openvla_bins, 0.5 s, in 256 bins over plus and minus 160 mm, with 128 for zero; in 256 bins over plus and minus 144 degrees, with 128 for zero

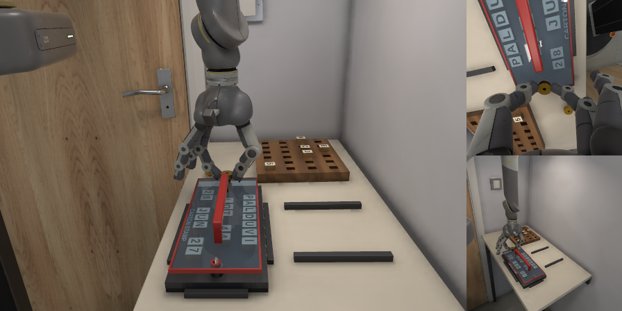R -14 30 723, 3 93 36, -95 -8 29, 22, tips 0 -24 175, 30 95 176, 0 22 178, -30 94 176. Camera 354, -4 -93 -36

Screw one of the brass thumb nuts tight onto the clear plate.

128 128 128 129 155 139 12 128 128 128 128 128 128 128 128 128 128 128 128
